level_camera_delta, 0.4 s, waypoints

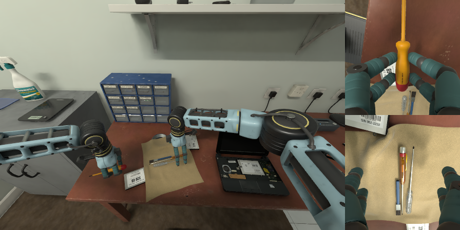R 24 517 349, 1 100 0, 28 0 -96, 112, tips 19 -66 131, 19 66 132, -19 65 131, -19 -66 131. L -242 497 246, 0 100 1, -28 0 96, 13, tips 19 15 130, 19 -14 130, -19 -17 131, -19 17 131. Base. Camera 583, 0 63 77, 100 0 0

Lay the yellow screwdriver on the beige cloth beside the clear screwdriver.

R548499467500501500476t500516499i500485500m500484500r500515499 L565500515500500500487t500488495i501518492m501520492r501480492 B500500500
